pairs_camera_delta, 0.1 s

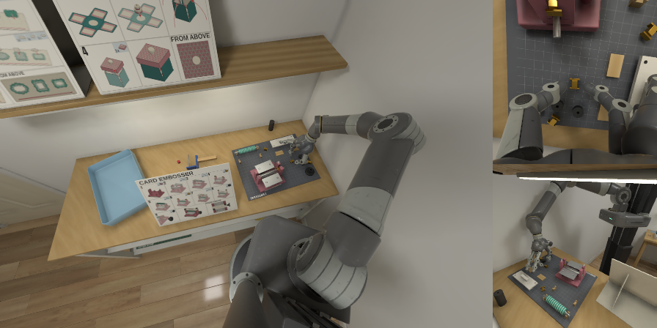R 292 -37 1076, -26 56 79, -38 -81 45, 31, tips 0 -28 176, 30 124 157, 0 26 178, -30 124 157. Base. Head 20 61. Camera 977, 0 -49 -87

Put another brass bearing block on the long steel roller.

position x=-1 y=+0 z=-2 rotation rx=+0.5 ry=+6.4 rz=+9.3 grip=-1 thumb thumb_x=+0 thumb_y=+0 thumb_z=+0 index index_x=+0 index_y=+0 index_z=+0 middle middle_x=+0 middle_y=+0 middle_z=+0 ring ring_x=+0 ring_y=+0 ring_z=+0 | base forward=+0 left=+0 turn_left=+0.0
